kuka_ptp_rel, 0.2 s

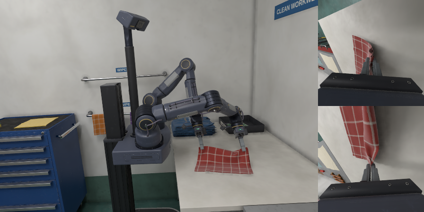R joints -4 79 34 62 -84 87 66, 595 -84 877, 11 -50 -86, 17 86 -48, 3. L joints -18 51 2 123 -57 -7 67, 365 -39 877, 11 -50 -86, 17 86 -48, 9. Torso joints 577. Base. Camera 199 -1237 1420, -6 97 -22, 100 5 -7

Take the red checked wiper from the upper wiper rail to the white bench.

R: PTP_REL {A1 -2.70, A2 4.02, A3 -0.73, A4 -5.35, A5 -0.33, A6 0.85, A7 -0.97}
R: GRIP(5.5)
L: PTP_REL {A1 3.25, A2 1.65, A3 -2.03, A4 0.08, A5 -4.39, A6 -3.72, A7 0.21}
L: GRIP(4.6)
